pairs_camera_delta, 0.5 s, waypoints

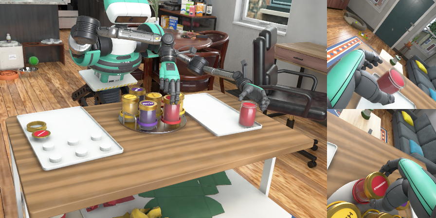R 34 -45 1333, -7 93 37, 15 38 -91, 64, tips 16 8 125, 23 88 125, 6 87 125, -10 43 56, -22 41 51. L 375 -33 1450, -44 52 -73, -90 -21 39, 82, tips 15 2 124, 21 -95 126, 4 -96 125, -13 -96 122, -27 -94 107. Base. Camera 580, 6 -93 -37

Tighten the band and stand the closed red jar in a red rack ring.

R: position x=-1 y=+11 z=+5 grip=-15 thumb thumb_x=+0 thumb_y=+23 thumb_z=-3 index index_x=-1 index_y=-12 index_z=+0 middle middle_x=+0 middle_y=-12 middle_z=-2 ring ring_x=+0 ring_y=+0 ring_z=+0 little little_x=+1 little_y=-1 little_z=+1 | L: position x=+0 y=+0 z=+0 grip=+1 thumb thumb_x=+0 thumb_y=+0 thumb_z=+0 index index_x=+0 index_y=+0 index_z=+0 middle middle_x=+0 middle_y=+0 middle_z=+0 ring ring_x=+0 ring_y=+0 ring_z=+0 little little_x=-1 little_y=-2 little_z=-1 | base forward=+0 left=+0 turn_left=+0.0
